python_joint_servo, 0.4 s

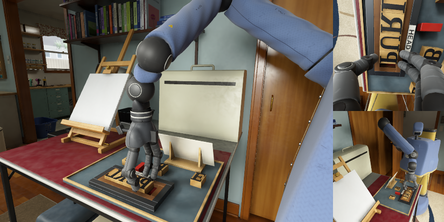R joints 130 -11 -112 113 -48 25 -78, 478 270 60, 1 -1 -100, 40 -92 1, 51, tips 0 -37 177, 15 37 178, -15 36 178. Torso joints 404. Base. Camera 56 525 361, 76 -62 -20, -63 -77 0
arm.servo_j([2.275, -0.189, -1.955, 1.979, -0.834, 0.436, -1.361])
arm.gripper.move(0.051)
arm.move_thumb(0.000, -0.037, 0.177)
arm.move_index(0.015, 0.037, 0.178)
arm.move_middle(-0.015, 0.036, 0.178)
torso.move(0.404)
base.move(0.000, 0.000, 0.000)

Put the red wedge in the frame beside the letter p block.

arm.servo_j([2.303, -0.065, -1.974, 2.055, -0.803, 0.289, -1.322])
arm.gripper.move(0.055)
arm.move_thumb(0.000, -0.039, 0.177)
arm.move_index(0.015, 0.038, 0.178)
arm.move_middle(-0.015, 0.039, 0.178)
